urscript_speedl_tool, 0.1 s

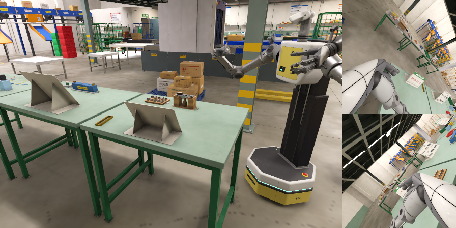R 391 184 1616, 17 6 -98, -99 -2 -17, 104, tips 9 -10 133, 25 112 135, 7 113 135, -11 113 131. L 589 154 1007, -86 21 46, 35 -42 84, 104, tips 9 10 133, 25 -112 135, 6 -113 135, -11 -113 131. Base. Camera 540, -1 39 92, 100 2 0

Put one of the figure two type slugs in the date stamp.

speedl(in_tool([0.000, 0.000, 0.000, 0.00, 0.00, 0.00]), a=5) # right
rq_move(0) # right
set_thumb([0.000, 0.000, 0.000]) # right
set_index([0.000, 0.000, 0.000]) # right
set_middle([0.000, 0.000, 0.000]) # right
set_ring([0.000, 0.000, 0.000]) # right
speedl(in_tool([0.000, 0.000, 0.000, 0.00, 0.00, 0.00]), a=5) # left
rq_move(0) # left
set_thumb([0.000, 0.000, 0.000]) # left
set_index([0.000, 0.000, 0.000]) # left
set_middle([0.000, 0.000, 0.000]) # left
set_ring([0.000, 0.000, 0.000]) # left
set_base([0.094, -0.246, 0.27])
